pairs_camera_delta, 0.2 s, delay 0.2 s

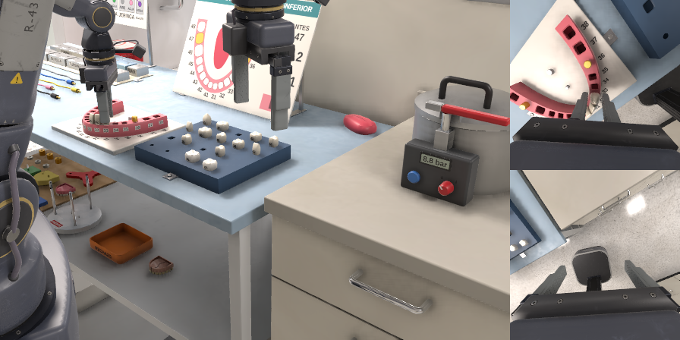R 6 -86 800, 1 90 43, 42 38 -82, 110. L -338 -126 1341, 1 91 42, 2 42 -91, 26. Base. Camera 511, -1 -91 -42

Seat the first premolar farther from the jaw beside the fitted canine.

R: position x=+0 y=+0 z=+0 | L: position x=+62 y=-36 z=-39 rotation rx=+0.5 ry=+4.8 rz=+2.0 grip=+4
